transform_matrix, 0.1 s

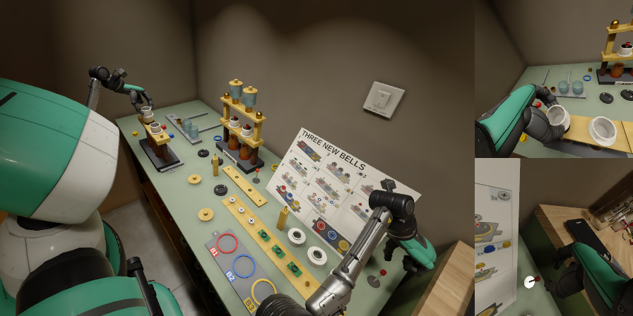R 721 -415 901, 0 -1 -100, 51 -86 0, 28, tips 15 25 124, 24 69 125, 6 68 126, -10 40 66, -21 39 60. L 423 606 985, 18 -32 -93, -87 -50 0, 37, tips 15 -18 124, 24 -70 125, 7 -70 125, -10 -43 56, -22 -42 51. Base. Camera 201 -364 1443, 49 61 -62, 80 -60 4
right matrix: 0.859 0.512 -0.003 0.721 0.512 -0.859 -0.006 -0.415 -0.006 0.003 -1.000 0.901; gripper: 0.028; thumb: 0.015 0.025 0.124; index: 0.024 0.069 0.125; middle: 0.006 0.068 0.126; ring: -0.010 0.040 0.066; little: -0.021 0.039 0.060
left matrix: 0.466 -0.866 0.182 0.423 -0.804 -0.501 -0.321 0.606 0.369 0.003 -0.930 0.985; gripper: 0.037; thumb: 0.015 -0.018 0.124; index: 0.024 -0.070 0.125; middle: 0.007 -0.070 0.125; ring: -0.010 -0.043 0.056; little: -0.022 -0.042 0.051
base: 0.000 0.000 0.000

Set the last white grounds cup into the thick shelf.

right matrix: 0.867 0.499 -0.004 0.721 0.499 -0.867 -0.004 -0.414 -0.006 0.001 -1.000 0.864; thumb: 0.015 0.026 0.125; index: 0.024 0.068 0.126
left matrix: 0.466 -0.866 0.182 0.423 -0.804 -0.500 -0.321 0.605 0.369 0.004 -0.930 0.986; gripper: 0.022; thumb: 0.016 -0.030 0.122; index: 0.024 -0.067 0.125; middle: 0.006 -0.063 0.122; ring: -0.010 -0.044 0.056; little: -0.021 -0.042 0.051
